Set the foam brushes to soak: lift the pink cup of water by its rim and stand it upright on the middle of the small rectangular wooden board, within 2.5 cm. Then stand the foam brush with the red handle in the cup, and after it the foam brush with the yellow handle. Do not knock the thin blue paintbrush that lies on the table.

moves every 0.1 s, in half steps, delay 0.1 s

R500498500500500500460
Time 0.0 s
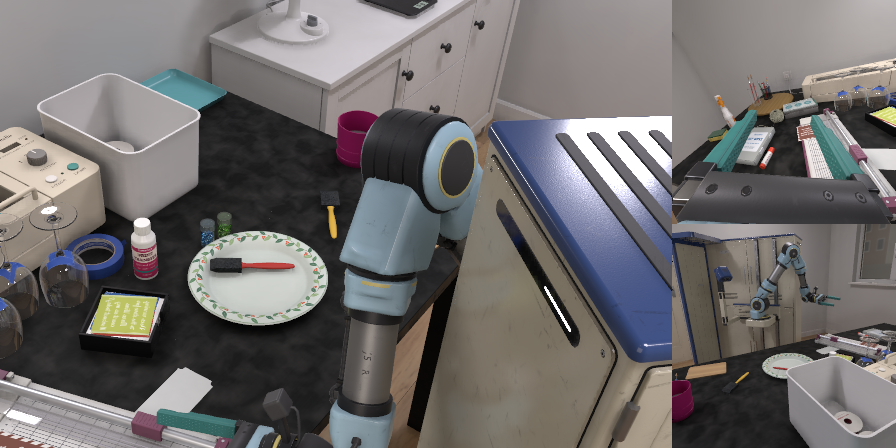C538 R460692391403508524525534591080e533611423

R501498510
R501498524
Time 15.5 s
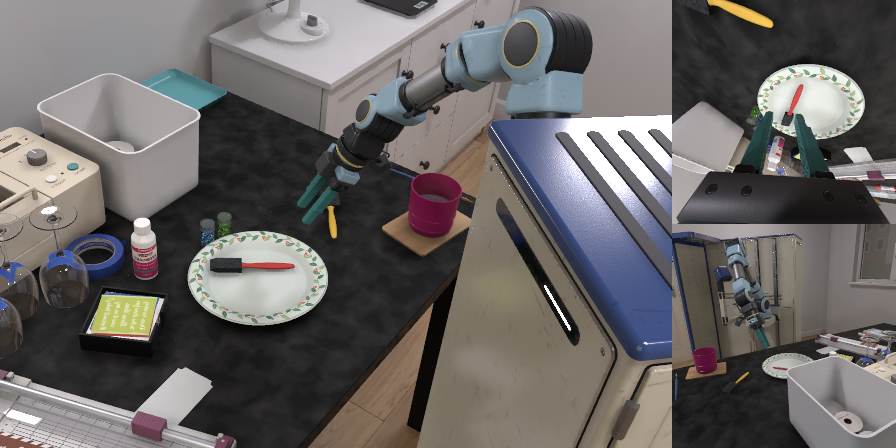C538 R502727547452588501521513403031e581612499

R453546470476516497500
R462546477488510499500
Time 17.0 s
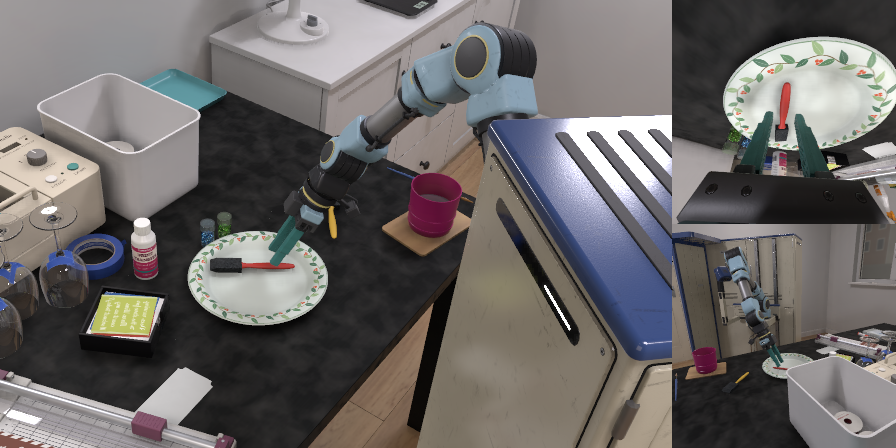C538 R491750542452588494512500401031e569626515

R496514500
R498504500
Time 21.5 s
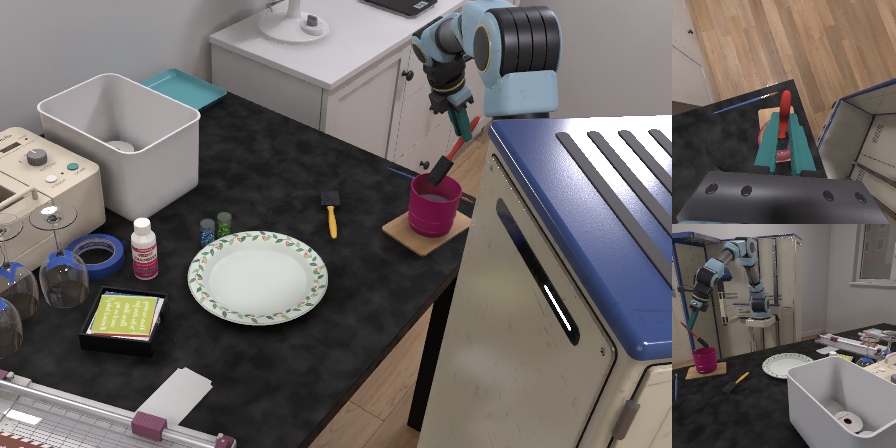C538 R584701589539588526555500416013e572608492

hold
R500500500
R500506500
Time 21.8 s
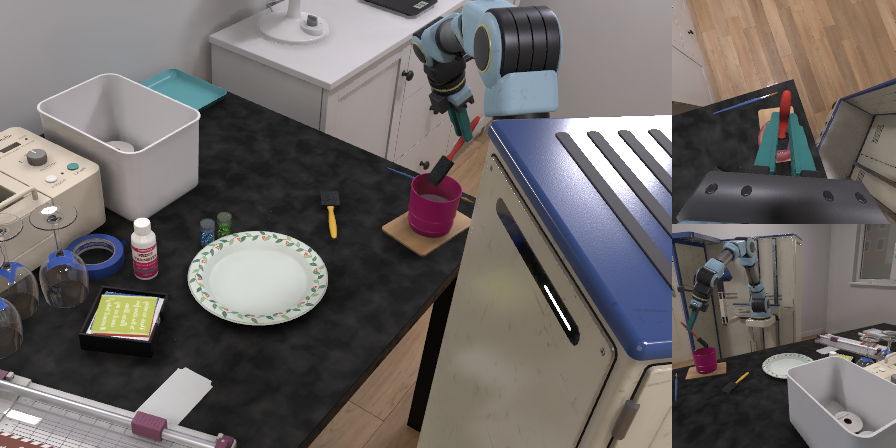C538 R584701589539588526555500416013e572608492

R498514500
R498528500
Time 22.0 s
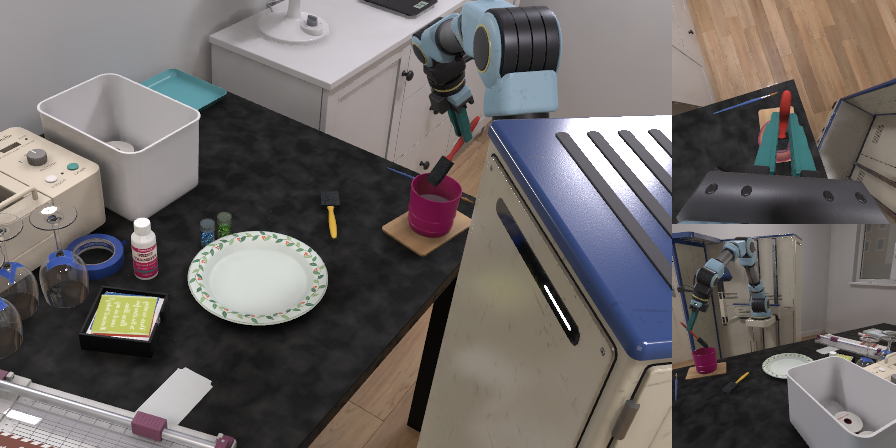C538 R584702589539588526555500416013e571608492

R498542500
R500554500
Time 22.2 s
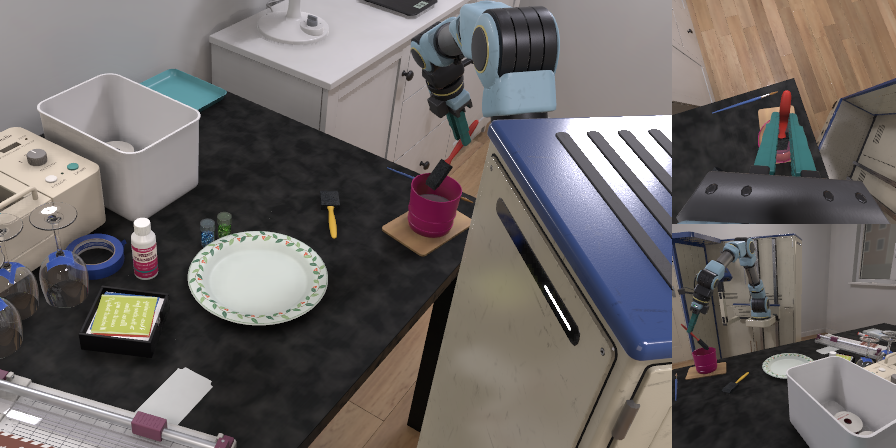C538 R584706589539588526555500416013e570610494

R500560498
R500558498
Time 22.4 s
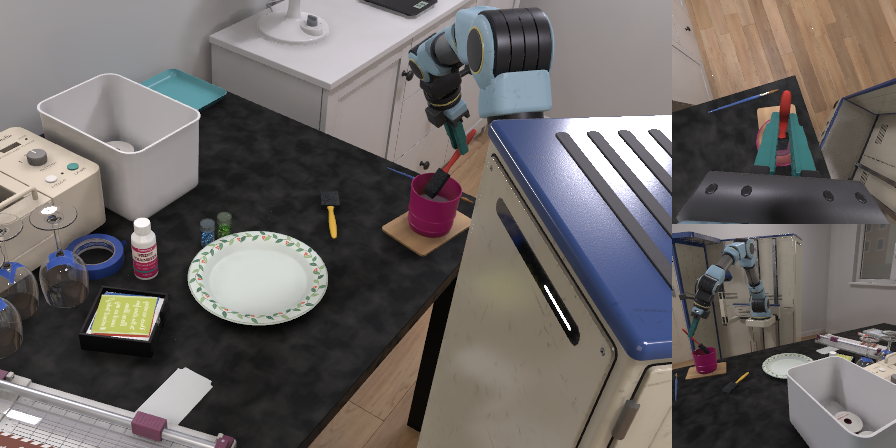C538 R584712589539588526555500416013e569611497

R500550498
R500538500
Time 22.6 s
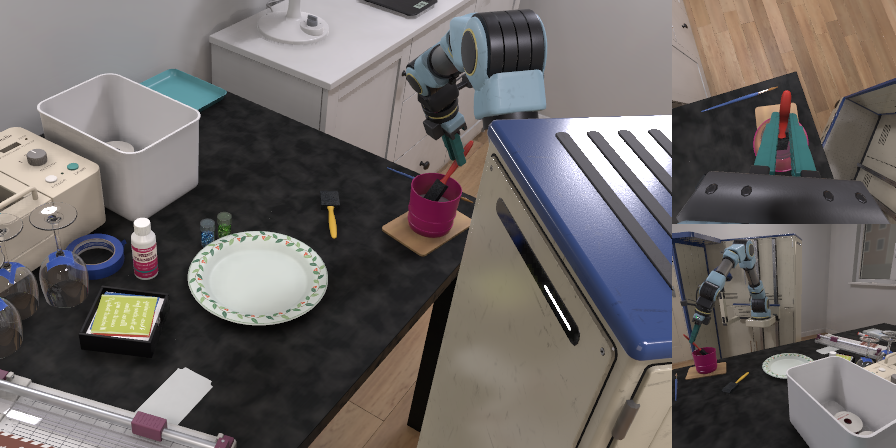C538 R584719589539588526555500416013e568613499

R500528500
R500518498
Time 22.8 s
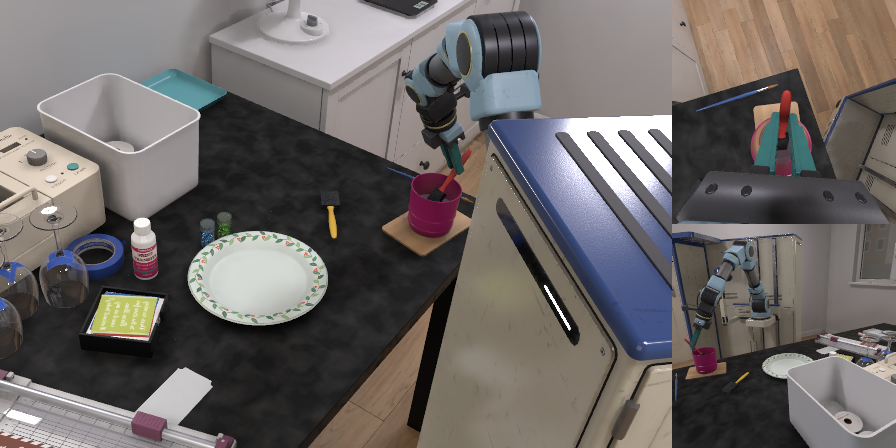C538 R584722589539588526555500416013e567615500

R500510498
hold
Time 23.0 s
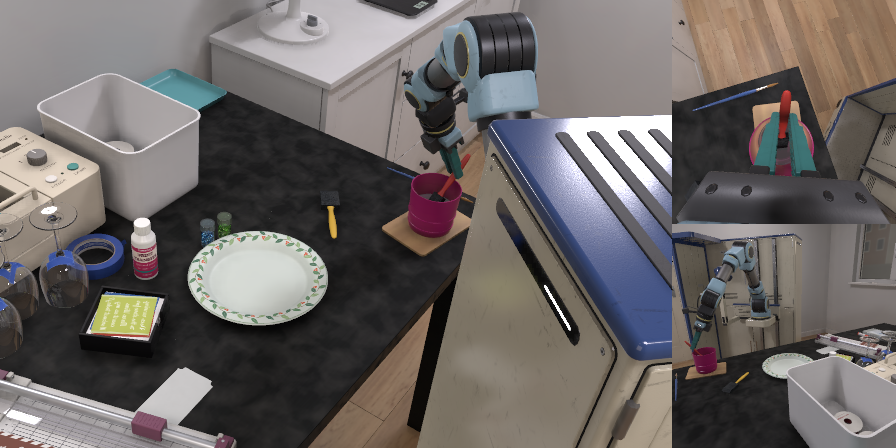C538 R583724589539588526555500416013e567615501

R500500500
hold
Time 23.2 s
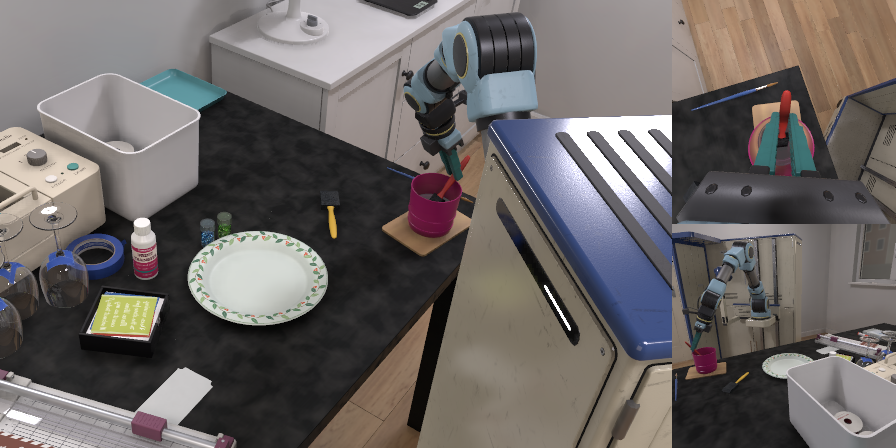C538 R583725589539589526555500416013e567615501

hold
R500498498500500500518
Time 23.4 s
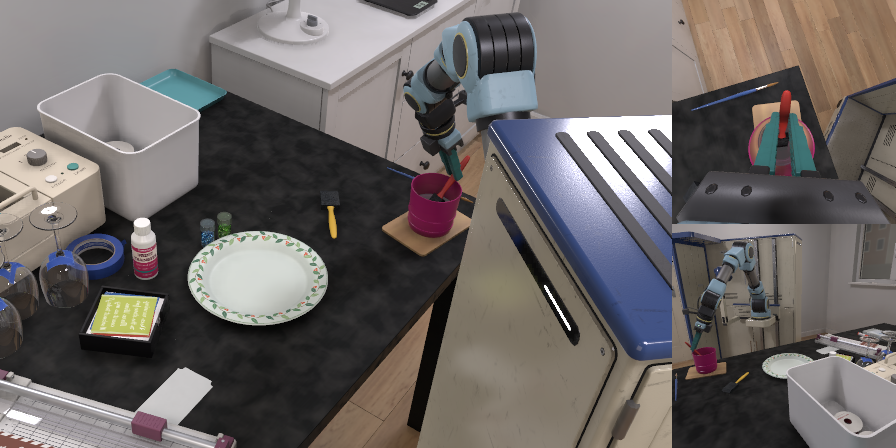C538 R583725589539589526555500416013e567615501

hold
hold
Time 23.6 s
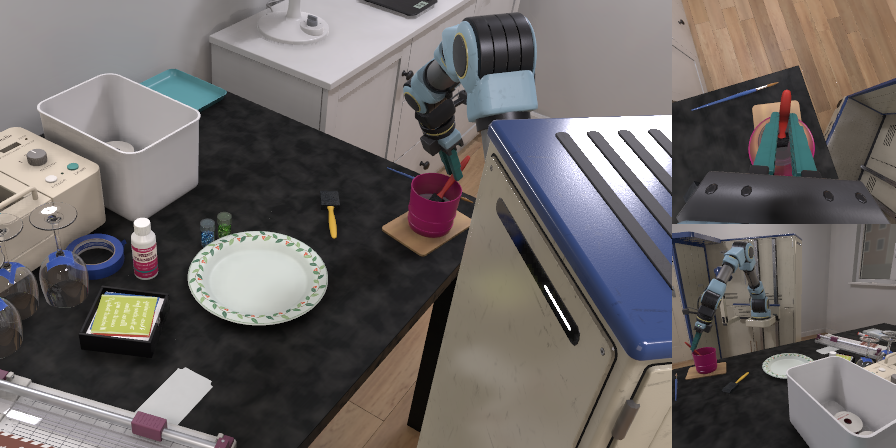C538 R583725589539589526555500416023e567615501

R502498500
hold
